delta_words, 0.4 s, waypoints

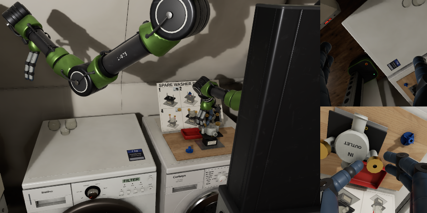R 261 637 1250, -6 100 -4, -75 -7 -66, 33, tips 0 -25 145, 12 24 146, -12 26 146. L -463 305 1035, -3 99 10, 45 -7 89, 126, tips 0 75 145, 12 -74 147, -12 -74 147. Base. Camera 772, 1 40 92, 100 -3 0

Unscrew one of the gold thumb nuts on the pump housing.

R left 2 up 1 near 2 cw 64 tipright 1 open 3t500498500i500502500m500501500 L right 0 B500500500
